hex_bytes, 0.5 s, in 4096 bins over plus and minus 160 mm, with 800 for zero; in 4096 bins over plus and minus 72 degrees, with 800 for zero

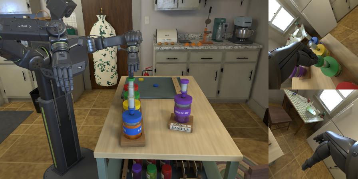R -249 262 687, 0 100 0, 32 0 -95, 81, tips 13 -10 103, 18 89 104, 3 90 105, -11 90 102, -24 88 86. L -25 345 1005, 0 100 0, -1 0 100, 0, tips 13 -35 105, 20 -41 105, 5 -41 105, -8 -35 51, -18 -33 46. Base. Camera 1447, -1 39 92, 100 2 0

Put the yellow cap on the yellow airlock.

8008008008008008000008008008008008008008008008008008008008008008007F47FE7EB80C8028006547F996380A8016957FD80369D80680181682D802805830800800800
